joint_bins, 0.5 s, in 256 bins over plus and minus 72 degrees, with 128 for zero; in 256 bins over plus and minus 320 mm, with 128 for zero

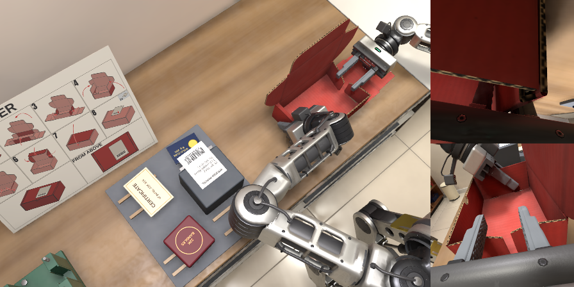R joints 54 48 -61 82 146 -66 95, 470 -105 72, -8 98 -19, 100 7 -5, 43. L joints 91 32 -102 116 49 -80 95, 481 90 30, 60 4 -80, -6 100 0, 19. Torso joints 377. Camera 200 541 1059, 31 -23 -92, -59 -81 1

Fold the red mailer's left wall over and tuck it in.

128 128 128 128 128 128 128 101 129 129 129 129 129 128 128 34 128
